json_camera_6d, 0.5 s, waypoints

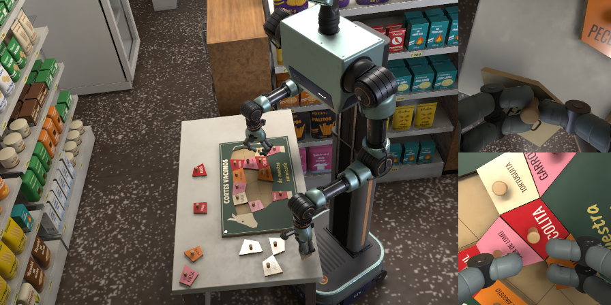R 130 0 2080, 18 71 69, 87 21 -44, 18, tips 0 -18 129, 12 17 131, -12 17 130. L 265 342 1732, 12 70 70, -37 -63 69, 2, tips 0 10 130, 12 -9 131, -12 -8 130. Base. Camera 2375, -12 -70 -70
{"right": {"position": [0.130, 0.000, 2.080], "rotation": [0.458, -0.675, 0.578, 0.871, 0.212, -0.443], "gripper": 0.018, "thumb": [0.000, -0.018, 0.129], "index": [0.012, 0.017, 0.131], "middle": [-0.012, 0.017, 0.130]}, "left": {"position": [0.265, 0.342, 1.732], "rotation": [-0.921, 0.344, -0.185, -0.372, -0.625, 0.686], "gripper": 0.002, "thumb": [0.000, 0.010, 0.130], "index": [0.012, -0.009, 0.131], "middle": [-0.012, -0.008, 0.130]}, "base": [0.000, 0.000, 0.000]}

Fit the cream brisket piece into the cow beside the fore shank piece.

{"right": {"position": [0.129, 0.001, 2.080], "rotation": [0.458, -0.675, 0.578, 0.871, 0.212, -0.443], "gripper": 0.018, "thumb": [0.000, -0.018, 0.129], "index": [0.012, 0.017, 0.130], "middle": [-0.012, 0.017, 0.130]}, "left": {"position": [0.264, 0.342, 1.732], "rotation": [-0.920, 0.345, -0.185, -0.372, -0.625, 0.686], "gripper": 0.000, "thumb": [0.000, 0.009, 0.128], "index": [0.012, -0.008, 0.130], "middle": [-0.012, -0.007, 0.130]}, "base": [-0.005, 0.000, -0.023]}
